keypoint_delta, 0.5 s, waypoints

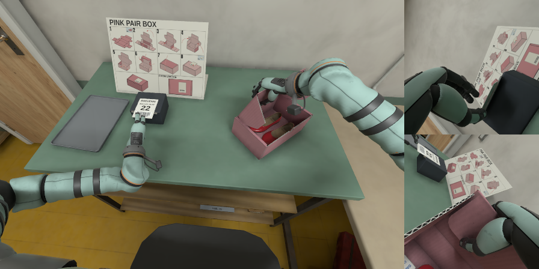R 183 393 415, -12 98 18, -63 -22 75, 10, tips 13 32 104, 18 54 105, 3 53 104. L -223 477 398, -26 43 86, -17 86 -48, 20, tips 13 -23 104, 18 -55 105, 3 -55 105. Base. Head 6 50. Camera 1408, -1 81 58, 100 1 0

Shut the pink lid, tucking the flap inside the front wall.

R433512485499491540520491529t501503500i499499500m500499500 L501500501499505496500498501t500500500i500500500m500499500 B500500500
